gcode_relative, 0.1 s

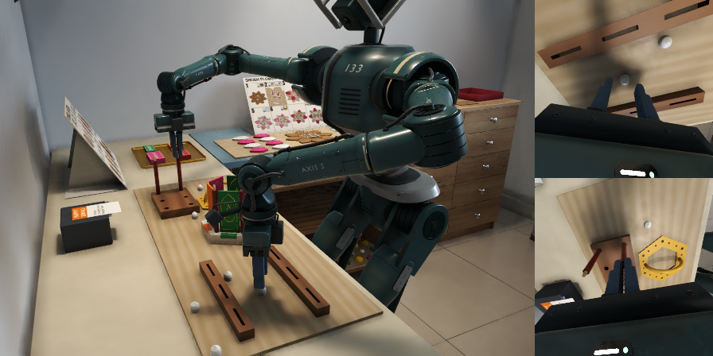R 494 -295 933, -1 0 -100, -100 0 1, 4. L 475 284 833, -1 0 -100, -51 -86 0, 38. Base. Camera 754 944 1294, -39 -86 -34, -91 41 -1

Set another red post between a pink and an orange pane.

T1 G91 G1 X0.2 Y0.9 Z8.8 A0.0 B0.0 C0.0 S0.4
